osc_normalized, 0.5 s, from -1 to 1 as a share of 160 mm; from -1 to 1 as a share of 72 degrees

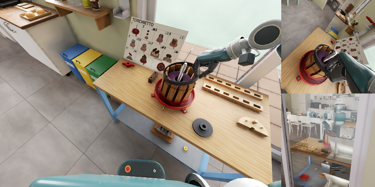R 480 -237 232, -2 -4 -100, 59 81 -5, 0, tips 13 41 123, 20 53 126, 5 53 125, -10 43 56, -22 42 51. Base. Camera 125 -1 573, 58 4 -81, 6 -100 0

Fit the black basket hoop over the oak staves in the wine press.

[-0.006, -0.010, -0.027, 0.016, -0.011, 0.001, 1.00, -0.003, -0.006, 0.006, 0.000, 0.000, 0.000, 0.000, 0.000, 0.000, 0.000, 0.000, 0.000, 0.000, 0.000, 0.000, 0.000, 0.000, 0.000]
